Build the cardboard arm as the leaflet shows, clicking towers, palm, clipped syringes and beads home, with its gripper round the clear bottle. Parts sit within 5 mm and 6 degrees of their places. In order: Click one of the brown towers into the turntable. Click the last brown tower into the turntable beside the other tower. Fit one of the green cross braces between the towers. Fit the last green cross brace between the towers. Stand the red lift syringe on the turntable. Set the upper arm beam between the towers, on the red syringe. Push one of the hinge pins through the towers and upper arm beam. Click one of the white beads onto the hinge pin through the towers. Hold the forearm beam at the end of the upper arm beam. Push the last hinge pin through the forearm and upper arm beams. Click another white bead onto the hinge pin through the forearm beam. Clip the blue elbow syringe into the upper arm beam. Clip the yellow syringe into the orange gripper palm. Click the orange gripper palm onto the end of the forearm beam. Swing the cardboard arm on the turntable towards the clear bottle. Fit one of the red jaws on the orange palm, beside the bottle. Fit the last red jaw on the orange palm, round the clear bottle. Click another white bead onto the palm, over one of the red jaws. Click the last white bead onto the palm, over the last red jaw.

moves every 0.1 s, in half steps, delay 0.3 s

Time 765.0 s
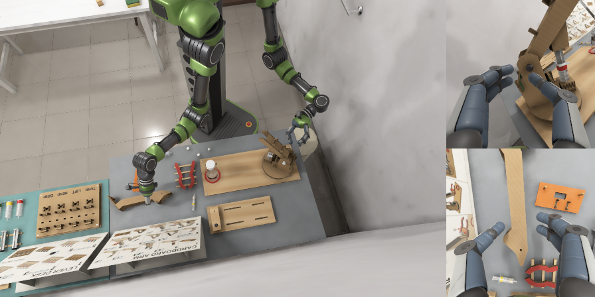C569 R402800313471595492477501597052t500465645i512534647m488534647e463771402 L581783371464500407419550531024t500521645i512480646m488480647e563769486

R493512493
R488528486503500500500
R484540485
R484542491
R486536498
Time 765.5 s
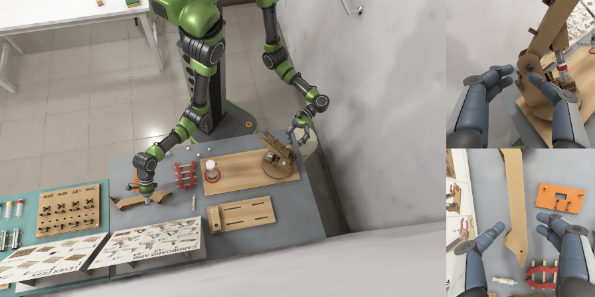C569 R401802312470595492477501597052t500465645i512534647m488534647e462771401 L581783371464500407419550531024t500521645i512480646m488480647e563769486

R490528502
R494516503
hold
hold
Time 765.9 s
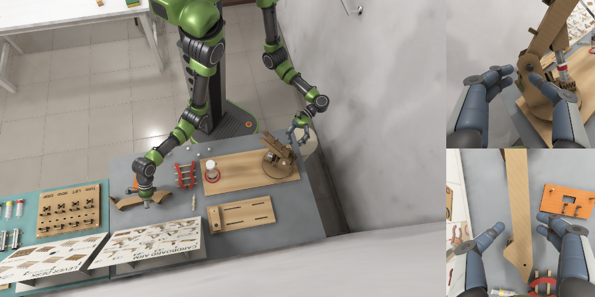C569 R399809311470595494477499597052t500465645i512534647m488534647e461771400 L581783371464500407419550531024t500521645i512480646m488480647e563769486

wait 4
Rt500505500i500495500m500495500
hold
Rt500505500i500495500m500495500
Rt500505500i500494500m500495500
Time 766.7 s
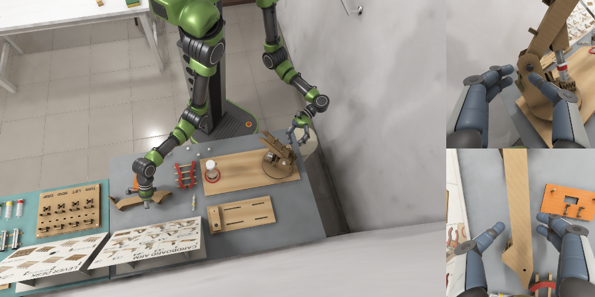C569 R398810311470595493477500597052t500465645i512534647m488534647e461771400 L581783371464500407419550531024t500521645i512480646m488480647e563769486

Rt500505500i500494500m500495500
Rt500505500i500494500m500495500
Rt500505500i500494500m500495500
Rt500505500i500494500m500495500
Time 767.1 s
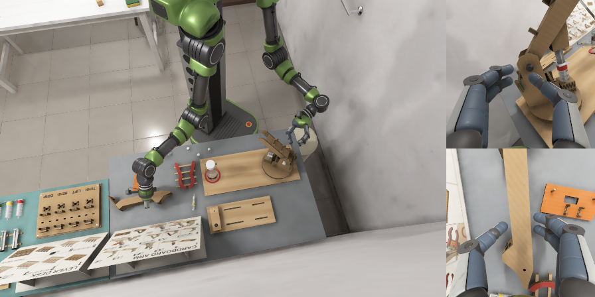C569 R398810311470595493477500597039t500471645i512527647m488528647e461771400 L581783371464500407419550531024t500521645i512480646m488480647e563769486

Rt500505500i500494500m500495500
Rt500499500i500499499m500495500
Rt500506498i500494498m500496499
Rt500519493i500485495m500488496
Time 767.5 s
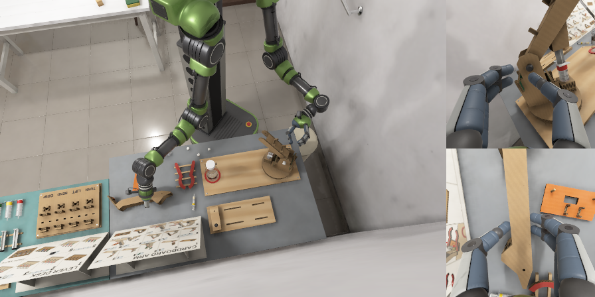C569 R398810311470595493477500597029t500476646i512522648m488522647e461771400 L581783371464500407419550531024t500521645i512480646m488480647e563769486

Rt500530486i500477491m500480491
Rt500531484i500474489m500477490
Rt500530485
Rt500529486i500473489m500476490
hold
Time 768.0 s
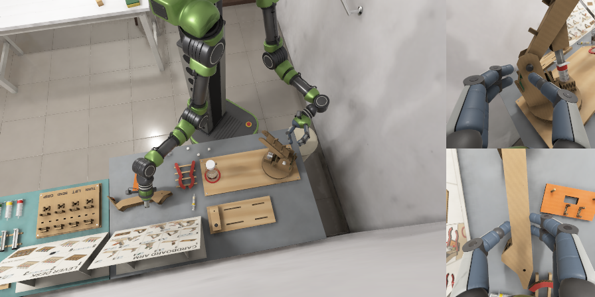C569 R398810311470595493477500597025t500479644i512521647m488520646e461771400 L581783371464500407419550531024t500521645i512480646m488480647e563769486

hold
R501470501500498500500 L519492491515484511500t500501500i500499500m500499500
R510444501497494503500 L540484480531468520500
R545428498491478510500 L555478469541458529500
R586432497484460518500 L561478466544454532500
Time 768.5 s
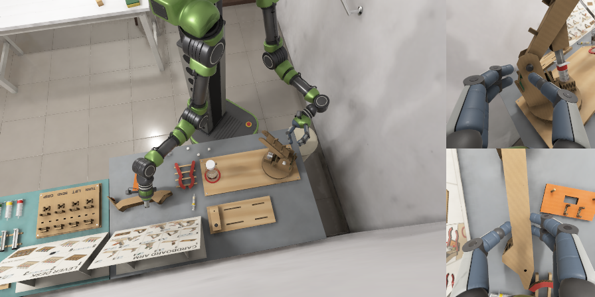C569 R399809311470595493477499597025t500479644i512521647m488520646e461771400 L582783371466501406418548530024t500521645i512480646m488480647e563769486

R620436496478446524500 L563478466544454535500
R633436494476438527500 L563478466544454535500
R636436493476436527500 L561478466543454536500
R636436493476436527500 L559476465541452535500
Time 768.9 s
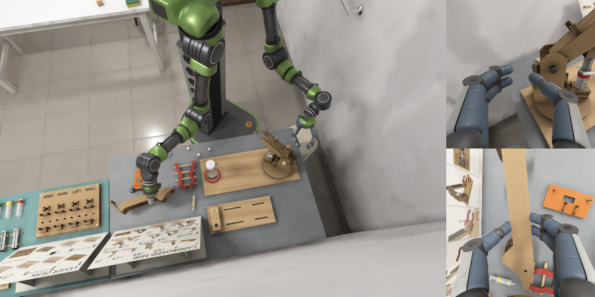C569 R407799310466592483463503593025t500479644i512521647m488520646e464772403 L591781365486519403406530519026t500522645i512479647m488479647e563768486

R636436493474438528500 L558478466541452535500
R636436493474438528500 L555476466541452535500
R634436495473438527500 L554476468541450535500
R634436495473438527500 L554476468541448532500
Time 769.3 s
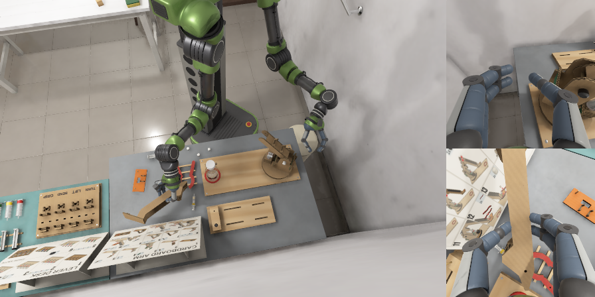C569 R433787307463580454428506569025t500479644i512521647m488520646e476775418 L603778358508545411400504494026t500522645i512479647m488479647e567765479

R633436496472438528500 L551476468540448531500
R633436496469438528500t500528487m500475489 L549476469538446529500
R633436499469438528500 L545476471538446529500
R633438499467438527500 L544476472537444528500
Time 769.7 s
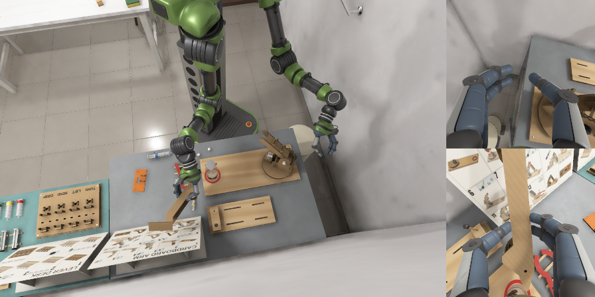C569 R457776306471566430408500538025t500479644i512521647m488520646e479775426 L613775353520568429407490464026t500522645i512479647m488479647e572758469

R633440499466438529500 L543474474535442527500
R633442499464440527500 L538474476535442527500
R632444501464440527500 L537472480534442525500
R632448501463440529500 L533472484532444524500
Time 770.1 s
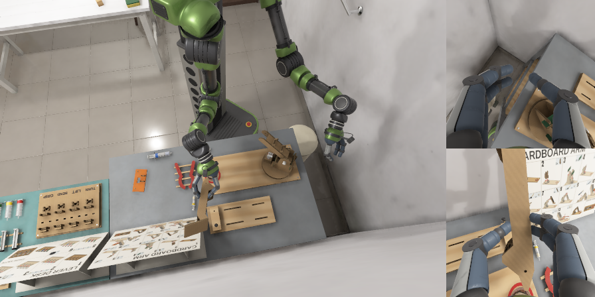C569 R480765305490547412401487504025t500479644i512521647m488520646e479775431 L621772348526585454426487434026t500522645i512479647m488479647e576748457

R632450501462442527500 L522478490523460516500
R632452501460442526500
R632454501460442526500
R632454501459442527500
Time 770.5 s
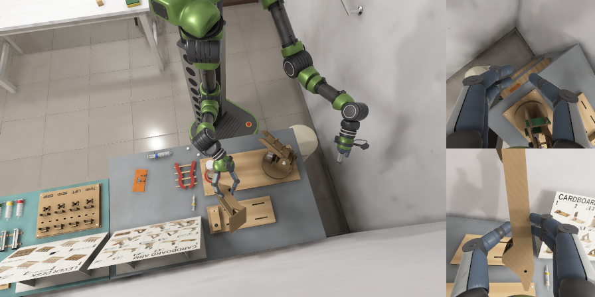C569 R503755304515528405408468476025t500479644i512521647m488520646e478775429 L627768345524595479452493413026t500522645i512479647m488479647e580734446

R632456498457444526500
R632458498456444525500
R633458496456446525500
R632458498455446526500
